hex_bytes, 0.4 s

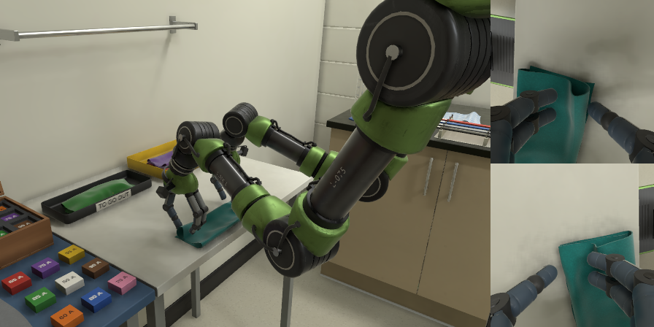R -33 518 1054, 12 99 -8, 76 -14 -63, 32, tips 0 -25 146, 12 24 147, -12 24 147. L -133 518 889, 12 99 -8, -86 14 49, 33, tips 0 26 145, 12 -24 147, -12 -24 147. Base. Camera 549, 1 37 93, 100 -2 0

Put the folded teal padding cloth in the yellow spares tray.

7FE7FB71F8D07D97FDAE78007EB8008008178008008188007FE7FE72970E7FB7FEAF680080D8018007E98018007E8800800800800
